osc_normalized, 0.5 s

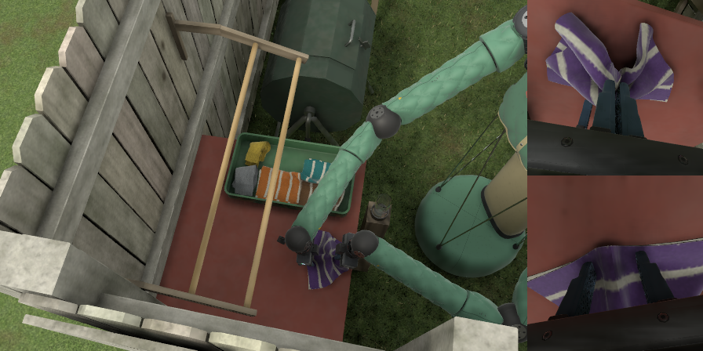R 911 171 17, -21 9 -97, -34 -94 -1, 46. L 822 207 85, 32 -14 -94, 37 93 -1, 3. Base. Camera 1044 626 1820, -2 -42 -91, -97 21 -8

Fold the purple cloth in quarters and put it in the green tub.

[0.002, 0.003, -0.005, -0.004, 0.004, 0.002, 0.28, -0.009, 0.007, 0.002, 0.000, 0.000, 0.000, 0.98, 0.000, 0.000, 0.000]
